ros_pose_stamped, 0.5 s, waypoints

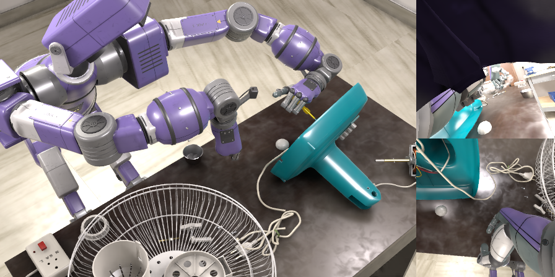R 441 252 89, -62 36 -70, 66 -26 -71, 16, tips 17 25 106, 17 68 107, 6 44 74, -10 40 66. L 456 426 73, 2 -79 -61, -40 55 -73, 0, tips 54 -100 78, 23 -46 56, 5 -44 52, -13 -42 47. Camera 1203 -369 1143, -55 40 -73, 61 79 -3
right_pose: {position: {x: 0.4407, y: 0.2521, z: 0.0893}, orientation: {x: -0.775, y: -0.500, z: 0.176, w: 0.343}}
right_gripper: {position: 0.0156}
right_thumb: {thumb_x: 0.0168, thumb_y: 0.0254, thumb_z: 0.1063}
right_index: {index_x: 0.0174, index_y: 0.0684, index_z: 0.1074}
right_middle: {middle_x: 0.0063, middle_y: 0.0435, middle_z: 0.0739}
right_ring: {ring_x: -0.0099, ring_y: 0.0400, ring_z: 0.0661}
left_pose: {position: {x: 0.4562, y: 0.4262, z: 0.0733}, orientation: {x: 0.190, y: -0.877, z: 0.433, w: 0.080}}
left_gripper: {position: 0.0000}
left_thumb: {thumb_x: 0.0543, thumb_y: -0.0996, thumb_z: 0.0779}
left_index: {index_x: 0.0229, index_y: -0.0461, index_z: 0.0563}
left_middle: {middle_x: 0.0050, middle_y: -0.0438, middle_z: 0.0518}
left_ring: {ring_x: -0.0125, ring_y: -0.0422, ring_z: 0.0473}

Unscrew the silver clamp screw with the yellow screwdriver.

right_pose: {position: {x: 0.4406, y: 0.2521, z: 0.0893}, orientation: {x: -0.775, y: -0.500, z: 0.176, w: 0.342}}
right_gripper: {position: 0.0154}
right_thumb: {thumb_x: 0.0169, thumb_y: 0.0256, thumb_z: 0.1057}
right_index: {index_x: 0.0176, index_y: 0.0686, index_z: 0.1079}
right_middle: {middle_x: 0.0063, middle_y: 0.0435, middle_z: 0.0740}
right_ring: {ring_x: -0.0099, ring_y: 0.0400, ring_z: 0.0662}
left_pose: {position: {x: 0.4398, y: 0.4569, z: 0.0364}, orientation: {x: 0.073, y: -0.977, z: 0.189, w: 0.068}}
left_thumb: {thumb_x: 0.0549, thumb_y: -0.0995, thumb_z: 0.0780}
left_index: {index_x: 0.0231, index_y: -0.0481, index_z: 0.0551}
left_middle: {middle_x: 0.0049, middle_y: -0.0476, middle_z: 0.0525}
left_ring: {ring_x: -0.0131, ring_y: -0.0439, ring_z: 0.0458}
